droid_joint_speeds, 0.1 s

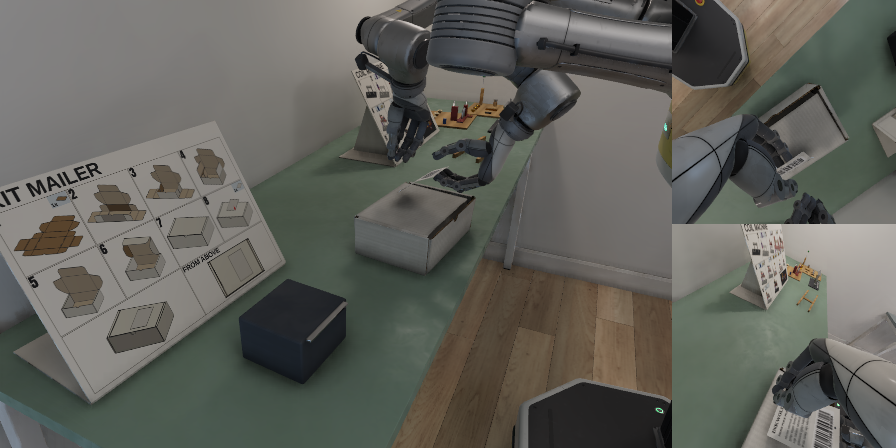R joints 108 23 -103 70 -75 93 -10, 622 9 955, 20 16 -97, -25 -95 -21, 0, tips 18 46 134, 25 55 136, 6 53 134, -11 55 131. L joints 94 43 -87 132 -129 80 102, 518 44 950, 94 -23 -25, 24 -5 97, 24, tips 15 -30 134, 25 -71 135, 7 -71 136, -11 -71 131. Torso joints 660. Base. Camera 405 978 1282, 30 -84 -45, -94 -33 0

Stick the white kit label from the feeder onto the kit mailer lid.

[-0.08, -0.05, -0.02, 0.08, -0.04, -0.08, 0.13, 1.00, 0.000, -0.010, 0.009, 0.000, 0.000, 0.000, 0.000, 0.000, 0.000, 0.000, 0.000, 0.000, -0.12, -0.05, -0.08, -0.17, -0.04, -0.15, -0.18, 0.77, 0.000, 0.000, 0.000, 0.000, 0.000, 0.000, 0.000, 0.000, 0.000, 0.000, 0.000, 0.000, 0.001, 0.000, 0.000, 0.00]
